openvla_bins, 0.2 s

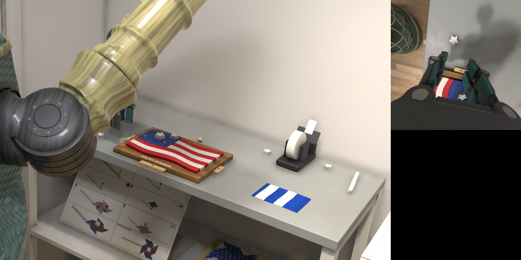R -220 -34 1791, -9 91 40, 52 -30 80, 45. Camera 782, 10 -91 -40

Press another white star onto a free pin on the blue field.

106 128 128 127 144 136 103
